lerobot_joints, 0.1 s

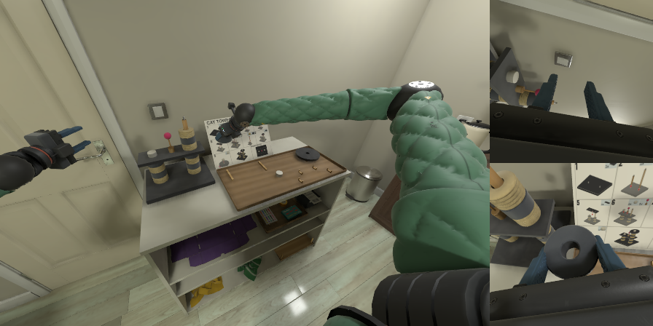R joints 110 54 -112 113 -119 45 55, 859 -216 1124, 69 26 -67, 35 -94 0, 66. L joints 61 67 -57 119 16 -25 -25, 840 296 1220, 90 -43 0, 0 0 100, 44. Torso joints 690. Base. Head -22 34. Camera 144 -33 1467, 76 -31 -57, -38 -93 0
{"right_j1.pos": 110.2, "right_j2.pos": 54.0, "right_j3.pos": -111.9, "right_j4.pos": 113.2, "right_j5.pos": -119.3, "right_j6.pos": 45.1, "right_j7.pos": 54.5, "right_grip.pos": 60, "left_j1.pos": 60.6, "left_j2.pos": 67.1, "left_j3.pos": -56.7, "left_j4.pos": 119.4, "left_j5.pos": 15.6, "left_j6.pos": -24.9, "left_j7.pos": -24.9, "left_grip.pos": 40, "t1.pos": 689.7, "forward.pos": 0.0, "left.pos": 0.0, "turn_left.pos": 0.0, "pan.pos": -22.2, "tilt.pos": 34.1}

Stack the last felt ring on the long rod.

{"right_j1.pos": 111.7, "right_j2.pos": 49.6, "right_j3.pos": -110.3, "right_j4.pos": 110.0, "right_j5.pos": -115.9, "right_j6.pos": 46.8, "right_j7.pos": 54.2, "right_grip.pos": 51, "left_j1.pos": 60.5, "left_j2.pos": 67.2, "left_j3.pos": -56.6, "left_j4.pos": 119.5, "left_j5.pos": 15.5, "left_j6.pos": -24.8, "left_j7.pos": -24.9, "left_grip.pos": 40, "t1.pos": 690.5, "forward.pos": 0.0, "left.pos": 0.0, "turn_left.pos": 0.0, "pan.pos": -22.1, "tilt.pos": 34.1}
